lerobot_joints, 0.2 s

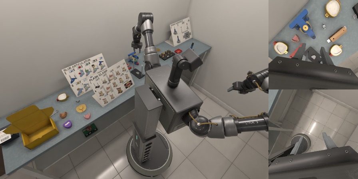R joints 122 34 -96 112 -68 18 -59, 519 -135 354, 23 34 -91, 82 -57 0, 62. L joints -15 135 -78 99 14 25 -24, 187 781 212, 12 15 -98, 76 -64 0, 50. Torso joints 777. Base. Camera -388 -414 1102, 27 59 -76, 91 -41 0
{"right_j1.pos": 122.0, "right_j2.pos": 34.1, "right_j3.pos": -95.8, "right_j4.pos": 112.4, "right_j5.pos": -68.1, "right_j6.pos": 18.3, "right_j7.pos": -59.0, "right_grip.pos": 56, "left_j1.pos": -15.2, "left_j2.pos": 135.4, "left_j3.pos": -78.2, "left_j4.pos": 98.5, "left_j5.pos": 13.6, "left_j6.pos": 24.8, "left_j7.pos": -24.2, "left_grip.pos": 46, "t1.pos": 777.4, "forward.pos": 0.0, "left.pos": 0.0, "turn_left.pos": 0.0}

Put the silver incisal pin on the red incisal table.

{"done": true}
